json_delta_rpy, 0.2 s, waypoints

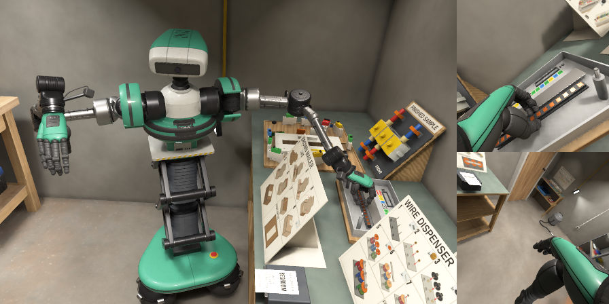R 431 -407 310, 0 0 -100, 100 0 0, 96, tips 15 -12 123, 21 106 124, 4 106 125, -13 107 122, -28 104 102. L 554 594 46, 11 14 -98, -46 -87 -18, 13, tips 15 -32 125, 23 -60 125, 5 -59 125, -10 -43 56, -22 -42 51. Base. Camera 1377 -211 826, -83 27 -49, 29 96 3

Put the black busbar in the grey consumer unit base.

{"right": {"position": {"x": 0.0, "y": -0.2, "z": 0.0}}, "left": {"position": {"x": 0.0, "y": 0.5, "z": 0.8}, "grip": 0.18, "thumb": {"thumb_x": 0.0, "thumb_y": 2.4, "thumb_z": 0.0}, "index": {"index_x": 0.0, "index_y": -2.3, "index_z": 0.0}, "middle": {"middle_x": 0.0, "middle_y": -2.3, "middle_z": 0.1}, "ring": {"ring_x": -0.1, "ring_y": -0.2, "ring_z": -0.2}, "little": {"little_x": 0.4, "little_y": -0.1, "little_z": 0.1}}}
